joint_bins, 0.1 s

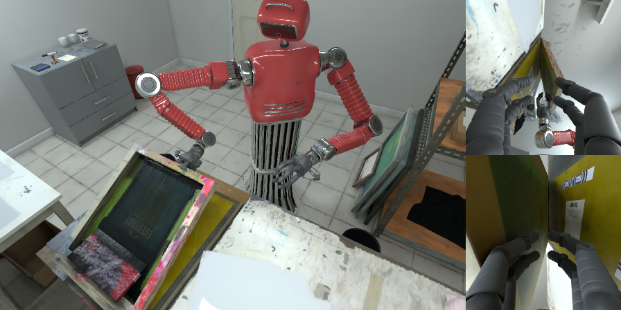R joints -32 102 -24 137 -20 -96 -40, 355 -562 153, 69 -68 -24, -16 17 -97, 13, tips 18 -14 147, 18 15 147, -18 14 147, -18 -14 146. L joints 44 24 -65 108 -126 23 1, 471 -155 179, 30 -93 -19, 18 -14 97, 34, tips 18 26 147, 18 -25 146, -18 -25 147, -18 25 147. Torso joints 450. Camera 1097 -434 946, -72 12 -68, 21 98 -5

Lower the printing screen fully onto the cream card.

121 127 133 129 122 120 127 35 128 127 128 128 128 128 128 129 128 128 128 128 128 128 128 129 127 129 128 70 128 128 128 128 128 128 128 128 128 128 128 128 127
